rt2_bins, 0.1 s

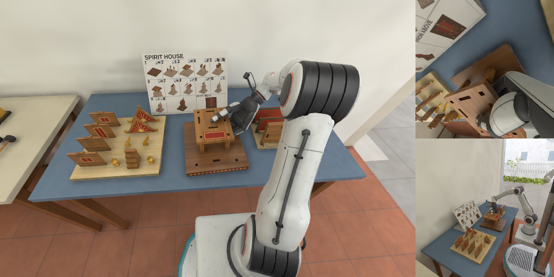R 522 87 98, -38 92 0, 3 1 -100, 11, tips 22 51 176, 30 82 178, 5 83 177, -18 82 173, -39 81 155. Base. Head -4 51. Camera 18 151 615, 63 -4 -78, -7 -100 0

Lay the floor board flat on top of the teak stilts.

0 128 128 126 128 128 128 255 128 128 128 128 128 128 128 128 128 128 128 128 128 128 128 128 128 128 128 128
